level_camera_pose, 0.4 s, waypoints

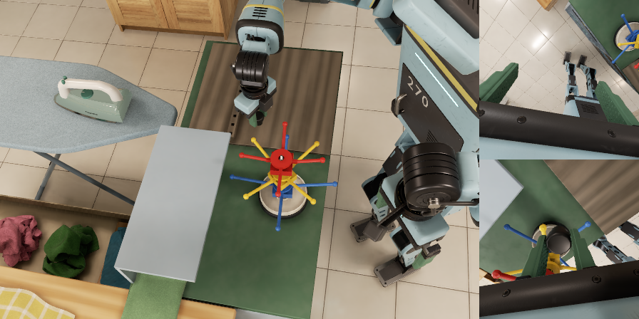R -54 1076 744, 0 100 0, 66 0 75, 32. L 200 804 302, 0 100 0, -37 0 93, 110. Base. Camera 1323, -8 87 49, 100 10 0
R486769436500600500566500575032 L550701325500600500463500593110 B500500500

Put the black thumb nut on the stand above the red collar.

R495761418500600501510499600000
